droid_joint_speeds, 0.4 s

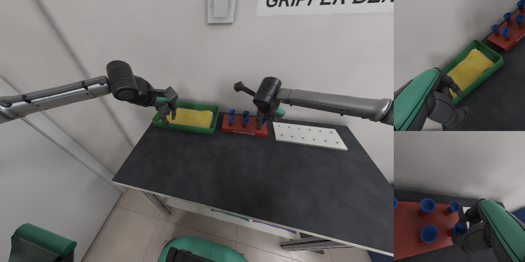R joints 103 30 -101 90 -126 85 -79, 615 -124 57, 0 0 -100, 81 -58 0, 1, tips 16 36 124, 16 60 125, 7 44 63, -10 43 56, -22 41 51. L joints 101 74 -87 128 62 -68 53, 492 217 129, 0 0 -100, -99 12 0, 12, tips 15 -27 124, 15 -66 126, 6 -43 74, -10 -40 66, -21 -39 60. Torso joints 183. Base. Head 14 35. Camera 170 22 447, 66 20 -73, 24 -97 -5

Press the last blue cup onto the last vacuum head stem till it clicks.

[-0.01, -0.01, -0.01, -0.02, -0.01, -0.01, 0.00, 1.00, 0.000, 0.000, 0.000, 0.000, 0.000, 0.000, 0.000, 0.000, 0.000, 0.000, 0.000, 0.000, 0.000, 0.000, 0.000, 0.00, 0.00, 0.00, 0.00, 0.00, 0.00, 0.00, 0.87, 0.000, 0.000, 0.000, 0.000, 0.000, 0.000, 0.000, 0.000, 0.000, 0.000, 0.000, 0.000, 0.000, 0.000, 0.000, 0.000, 0.000, 0.000, 0.000, 0.00, 0.00]
